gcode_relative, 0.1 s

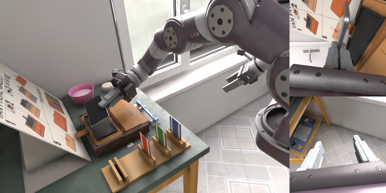R 461 -159 -10, 62 33 -71, 48 -88 1, 69. L 530 396 107, -19 95 -26, -2 -27 -96, 7. Base. Camera -34 528 499, 74 -38 -56, -53 -84 -12

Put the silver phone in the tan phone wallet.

T1 G91 G1 X0.0 Y0.0 Z0.0 A0.0 B0.0 C0.0 S69.7
T2 G91 G1 X-0.5 Y-0.4 Z-9.6 A-2.1 B0.2 C2.7 S0.0
